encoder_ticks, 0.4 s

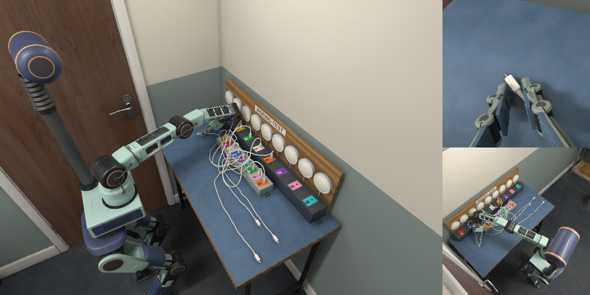R joints -17 82 -4 26 44 94 59, 577 346 23, -46 53 -71, 75 66 0, 18. Torso joints 304. Base. Camera 117 -855 1024, 32 67 -66, 88 -46 -4
1852,2976,2000,2348,2545,3119,2723,18,304,0,0,2048

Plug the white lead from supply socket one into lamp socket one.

1855,2992,1999,2321,2543,3128,2733,0,303,0,0,2048
